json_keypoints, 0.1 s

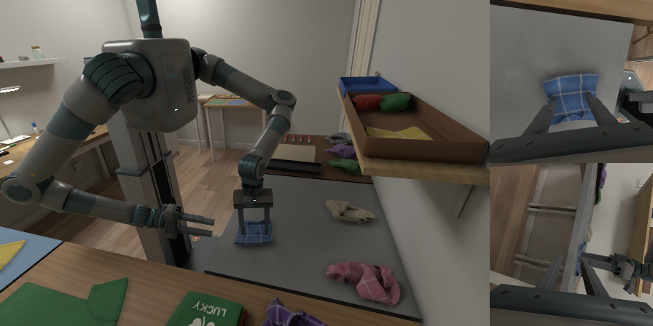R 249 -174 764, 93 25 -26, 25 6 97, 47. L 418 -161 775, 0 0 -100, -96 -26 0, 72. Camera 591 -769 1377, -27 85 -46, 96 28 -5
{"right": {"points": [136.6, -204.1, 794.5, 240.4, -176.6, 731.3, 257.1, -172.3, 796.0]}, "left": {"points": [417.9, -161.2, 894.7, 373.4, -172.7, 774.8, 462.1, -148.5, 774.7]}}

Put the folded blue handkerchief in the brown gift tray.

{"right": {"points": [136.7, -204.2, 794.5, 240.4, -176.7, 731.2, 257.1, -172.4, 795.9]}, "left": {"points": [411.5, -161.8, 891.8, 370.6, -180.8, 771.5, 453.7, -140.8, 772.2]}}
